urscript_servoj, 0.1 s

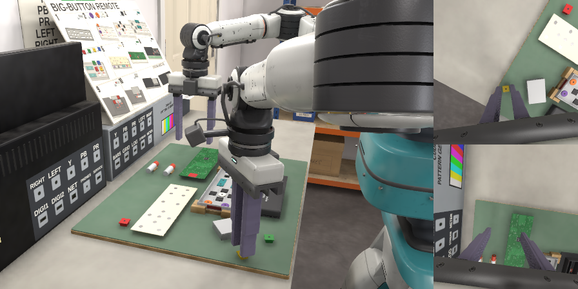R joints 97 29 -100 80 -83 84 -38, 536 -156 916, 0 1 -100, -100 4 0, 74. L joints 113 59 -122 132 91 -74 106, 331 237 888, 0 0 -100, 60 -80 0, 22. Torso joints 347. Base. Camera 257 773 1267, 21 -91 -36, -97 -24 3
servoj([1.6899, 0.5059, -1.7461, 1.3976, -1.4438, 1.4690, -0.6584]) # right
rq_move(107) # right
servoj([1.9798, 1.0374, -2.1244, 2.3091, 1.5954, -1.2935, 1.8524]) # left
rq_move(211) # left
set_torso([0.347])
set_base([0.000, 0.000, 0.0000])

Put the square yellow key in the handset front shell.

servoj([1.9537, 1.0327, -2.1352, 2.3107, 1.5619, -1.2735, 1.8679]) # left
rq_move(205) # left
